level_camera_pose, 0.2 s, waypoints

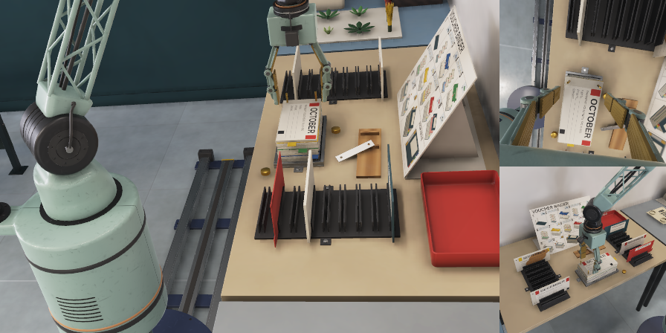R 25 829 1547, 0 100 0, 99 0 -12, 116. Camera 942, -8 56 83, 99 13 0
R506707637500600500599500488116

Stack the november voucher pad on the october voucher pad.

R506706631500600500599500488076
